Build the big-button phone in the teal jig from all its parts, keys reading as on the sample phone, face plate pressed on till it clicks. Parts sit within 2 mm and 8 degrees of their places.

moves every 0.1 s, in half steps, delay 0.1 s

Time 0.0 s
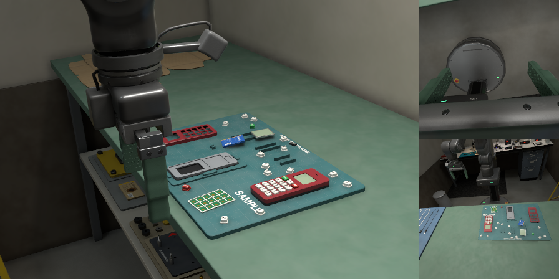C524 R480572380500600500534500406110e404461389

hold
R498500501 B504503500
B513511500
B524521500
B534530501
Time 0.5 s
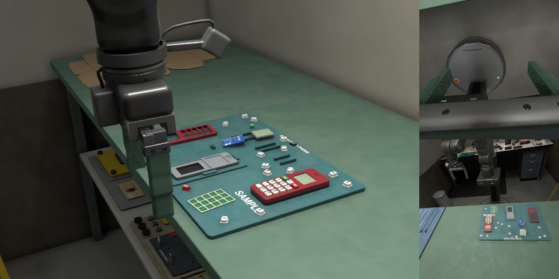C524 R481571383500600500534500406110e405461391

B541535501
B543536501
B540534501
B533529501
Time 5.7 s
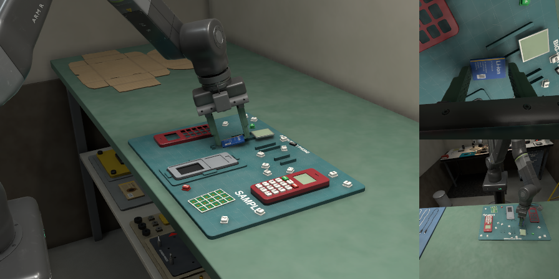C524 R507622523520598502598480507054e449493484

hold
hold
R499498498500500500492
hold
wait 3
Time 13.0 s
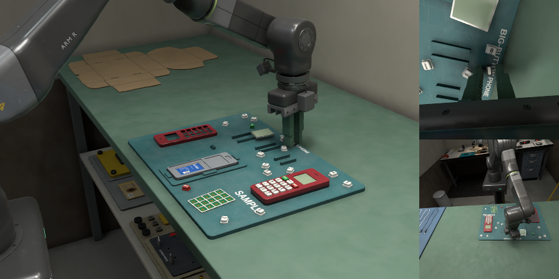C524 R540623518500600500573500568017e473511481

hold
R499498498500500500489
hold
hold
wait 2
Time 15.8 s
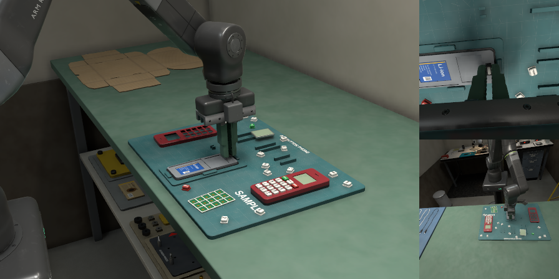C524 R504620502501600500591499542007e454489474

R499502498500500500500
R497502499
R497502499
R499502498
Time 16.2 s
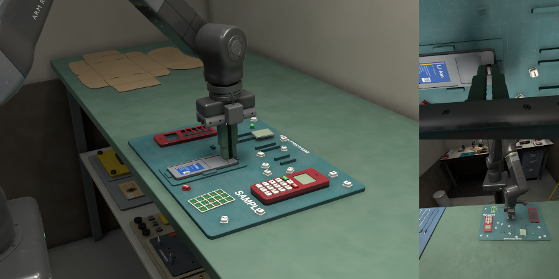C524 R504621502500600500591500542007e455489474

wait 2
R499500498500500500540
R499500498500500500540
R499500498500500500540
R499500498500500500540
R499500498500500500540
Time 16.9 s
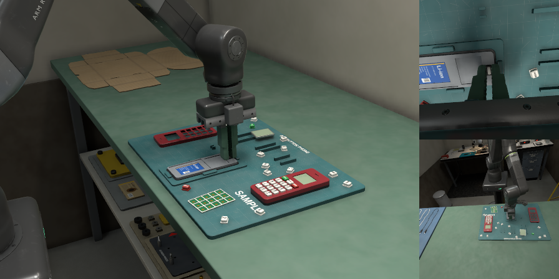C524 R504621502500600500591500542008e455489474

R497498497500500500523
hold
R499498498
R500494500
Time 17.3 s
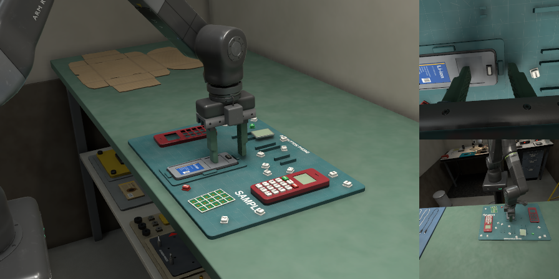C524 R504622502500600500591500542053e455489474

R499484498
R505478507
R516482520500504500500
R533490546500506500500
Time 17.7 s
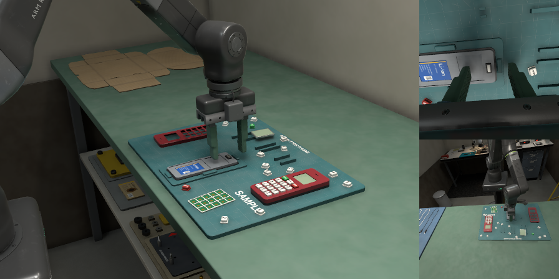C524 R504619503500600500591500542053e454488473

R551492573500510500500
R562490591499512498500
R566488596501512497500
R557488582502510499500
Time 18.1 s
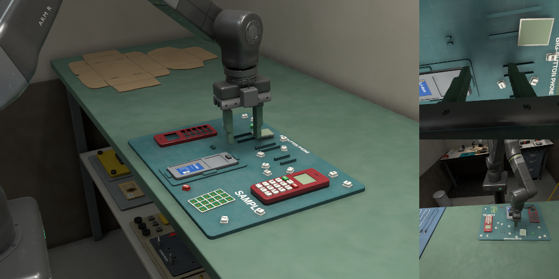C524 R515617517500600499593500536053e458496480

R542492557502508499500
R524500532
R508510510
R500512500
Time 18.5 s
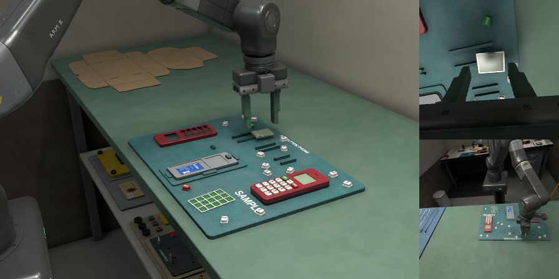C524 R524616531500600500595500530053e462505486

hold
R499502498
hold
hold
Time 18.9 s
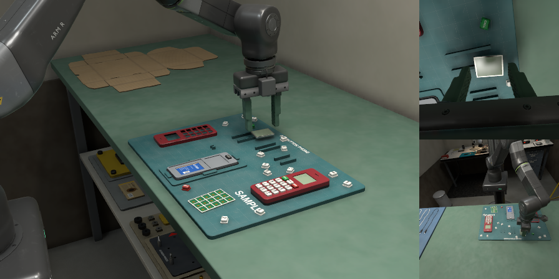C524 R524618531500600500595500530053e462506486

R499508496
R499516496501500502500
R499516498
R499508498
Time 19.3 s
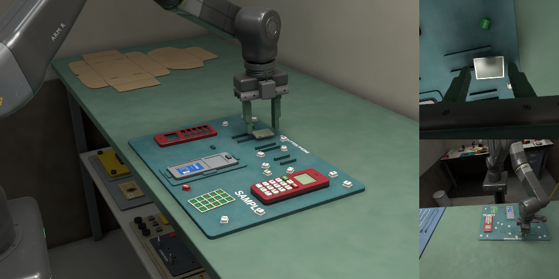C524 R524620531500600500595500531053e463507487

R499502498
hold
hold
R499498498502500499487
hold
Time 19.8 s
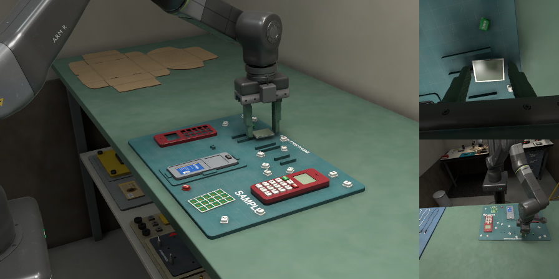C524 R524622531500600500595500531053e463508487

hold
hold
R499494498
R499484498
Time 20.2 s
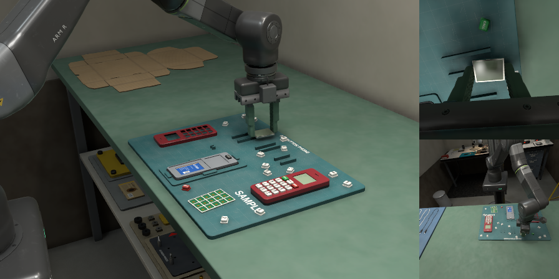C524 R524622531500600501595500531043e463508487

R492478490500510500500
R482482479500524500500
R466488459500550500500
R449490440498578501500
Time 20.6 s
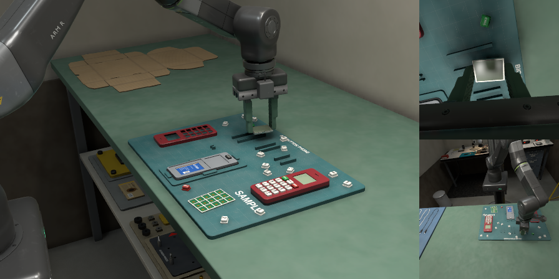C524 R523619529500600501597500523043e462504485

R437492425499596503500
R433496420501602502500
R433498420500604500500
R433500420498604501500
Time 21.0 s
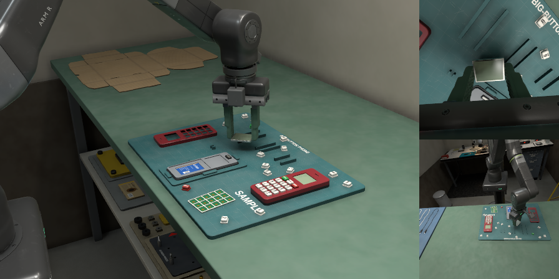C524 R511617515500600501591501459043e456493478

R442500431498590501500
R459500451499566503500
R477504472501538502500
R491512486500516500500
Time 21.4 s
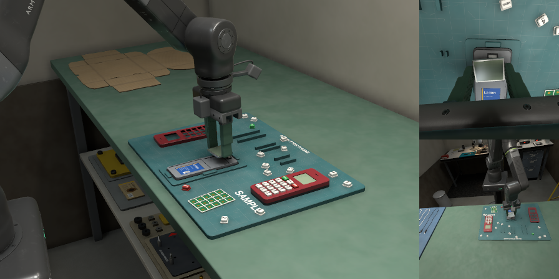C524 R499618501500600500548500412043e451485472

R496512495
hold
hold
hold
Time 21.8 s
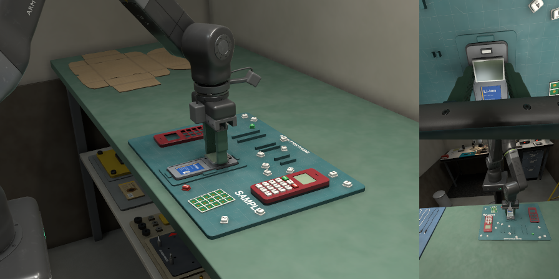C524 R498620499500600500542500409043e451486472

R500502500
R500506500
R499506498
R499504498
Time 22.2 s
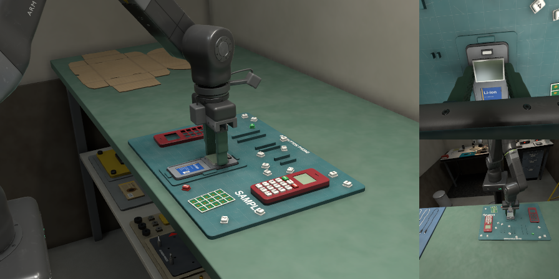C524 R498621499500600500542500409043e452486473

R497502499
R497502499
R499502498
hold
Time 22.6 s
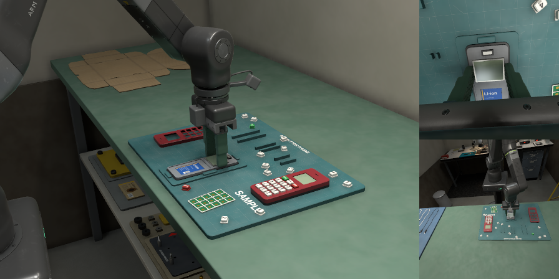C524 R498622499500600500542500409043e452487473

hold
R499500498500498500517
hold
R499500498500500500500
hold
R497496499
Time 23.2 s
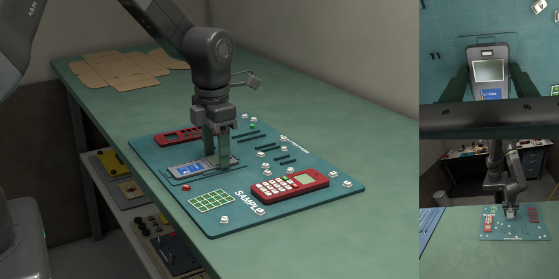C524 R498622499500600500543500410060e452487473

R497488499
R498480494
R498482477500498500500
R497488455500496500500
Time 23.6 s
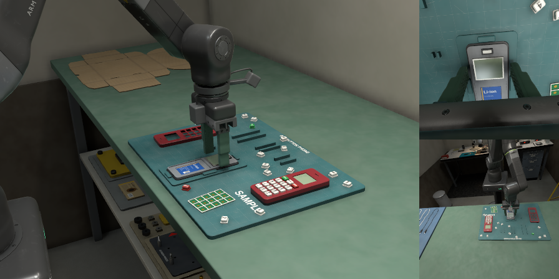C524 R498620499500600500543500410060e451486472

R493492420500492500500
R490492389502490499500
R489498372500490500500
R488504377500490500500
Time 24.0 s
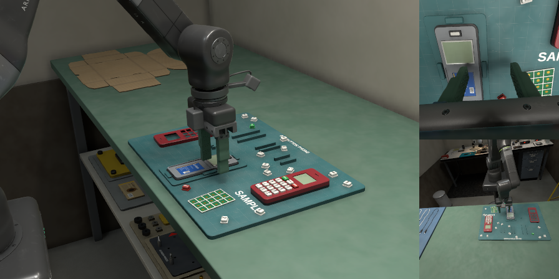C524 R497618484500600500547500412060e451481464

R492510405500490500500
R493516439
R496522472497498499500
R499524490
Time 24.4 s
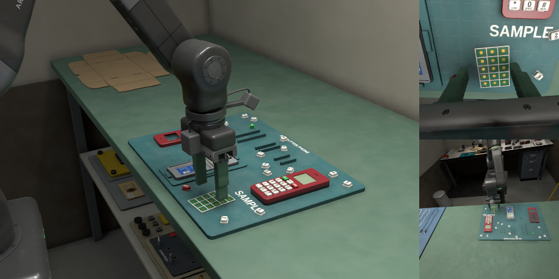C524 R495620463500600501552501415060e454479455

R499514498
hold
hold
hold
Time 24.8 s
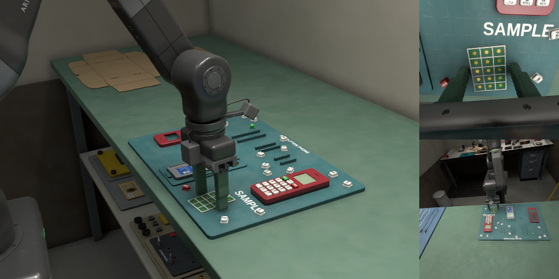C524 R495623462500600500553500415060e457480456

hold
R498500501
hold
R498500501
hold
hold
R497498499500500500487
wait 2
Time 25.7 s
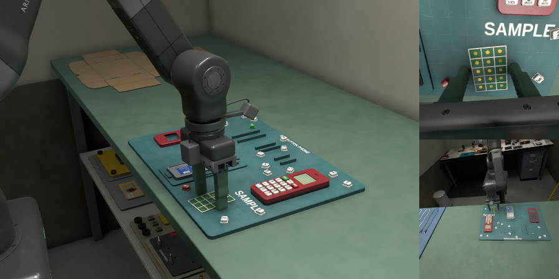C524 R495623463500600500553500415060e457481456

hold
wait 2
R500498500
R499488498
R498478501
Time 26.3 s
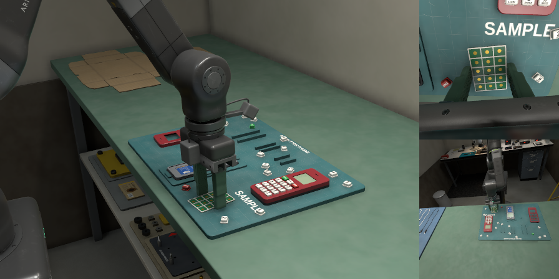C524 R495623463500600500553500415049e457481456

R493474515
R485478537500504500500
R477484566500508500500
R468488590500510500500
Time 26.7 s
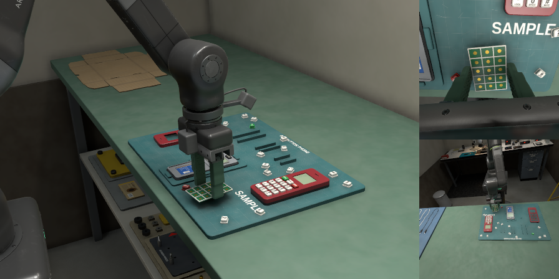C524 R494619466500600499552500414049e452478456

R462494603500512500500
R463500600502512499500
R472502576503508501500
R481502549503506501500
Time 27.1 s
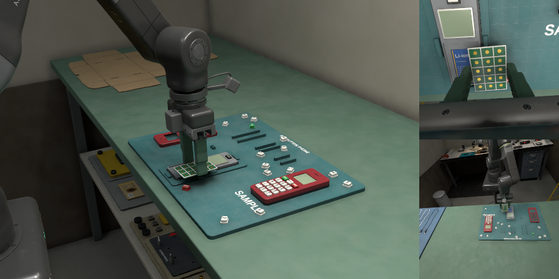C524 R487618487500600499544499410049e445479466

R491508522
R496512506
R499508498
hold
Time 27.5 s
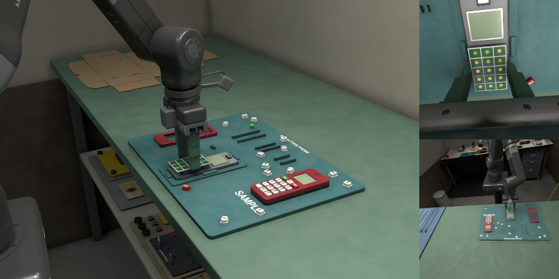C524 R484620494500600500542500409049e444481470

hold
hold
R499502498
R499506498
R499506498
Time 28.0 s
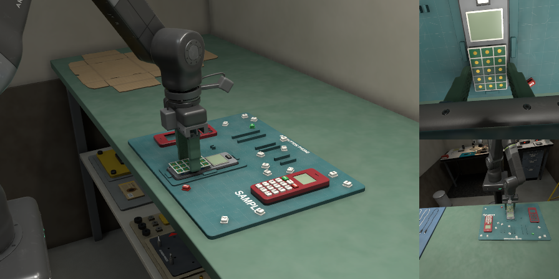C524 R484620493500600500542500409049e445481470

R499504498
R499502498
R497502499
hold
hold
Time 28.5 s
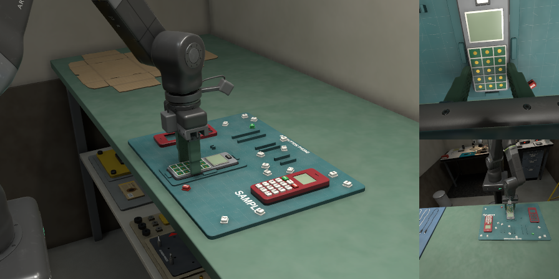C524 R484621493500600500542500409049e445482471

R499498498
hold
hold
hold
R499500498500500500508
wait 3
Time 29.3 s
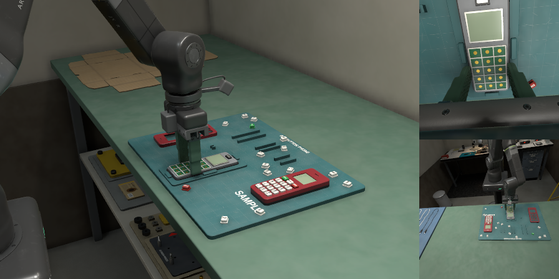C524 R484621493500600500542500409058e445482471

R497494499
R497484499
R497480497
hold
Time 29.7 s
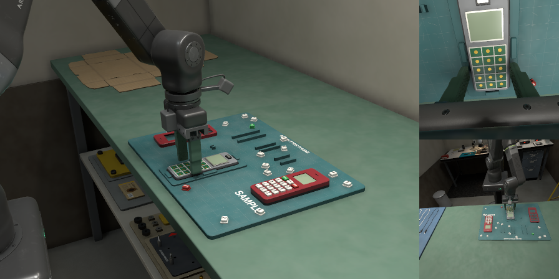C524 R484620493500600500542500409057e445481470

R499496498
hold
hold
R499488498500500500462
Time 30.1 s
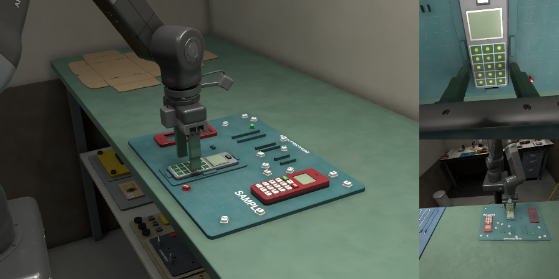C524 R484619493500600500542500409057e444480470

R500480500
R509486514500504500500
R523498534500510500500
R544504565500518500500
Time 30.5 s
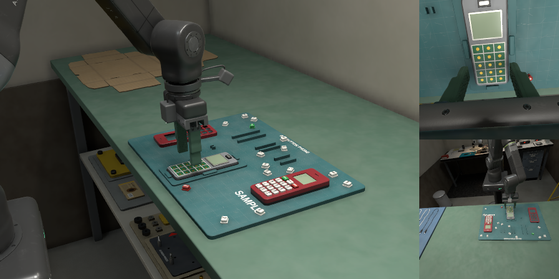C524 R485616494500600500541500409056e443479469

R559504589500524500500
R567506599500528500500
R568504601500528500500
R567502599500528500500
